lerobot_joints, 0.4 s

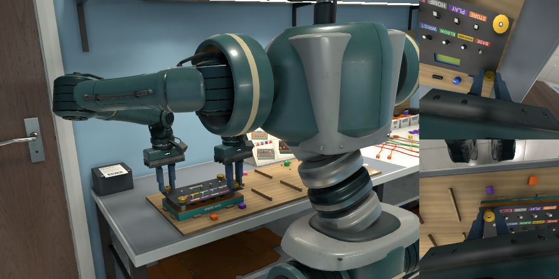R joints 59 12 -80 105 -119 100 79, 342 25 73, 0 0 -100, -16 99 0, 23. L joints 88 47 -107 106 83 -72 -117, 435 204 75, 0 0 -100, -4 100 0, 23. Torso joints 416. Base. Camera -488 539 448, 86 -45 -24, -48 -88 -6
{"right_j1.pos": 59.2, "right_j2.pos": 11.6, "right_j3.pos": -80.0, "right_j4.pos": 105.4, "right_j5.pos": -118.7, "right_j6.pos": 100.1, "right_j7.pos": 79.3, "right_grip.pos": 21, "left_j1.pos": 87.9, "left_j2.pos": 46.9, "left_j3.pos": -107.5, "left_j4.pos": 105.7, "left_j5.pos": 83.1, "left_j6.pos": -72.0, "left_j7.pos": -117.4, "left_grip.pos": 21, "t1.pos": 416.2, "forward.pos": 0.0, "left.pos": 0.0, "turn_left.pos": 0.0}

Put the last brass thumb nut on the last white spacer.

{"right_j1.pos": 58.8, "right_j2.pos": 11.5, "right_j3.pos": -79.4, "right_j4.pos": 105.3, "right_j5.pos": -118.9, "right_j6.pos": 100.8, "right_j7.pos": 116.9, "right_grip.pos": 35, "left_j1.pos": 89.0, "left_j2.pos": 46.6, "left_j3.pos": -108.9, "left_j4.pos": 105.7, "left_j5.pos": 83.6, "left_j6.pos": -71.6, "left_j7.pos": -155.4, "left_grip.pos": 35, "t1.pos": 415.0, "forward.pos": -0.1, "left.pos": 0.0, "turn_left.pos": 0.0}
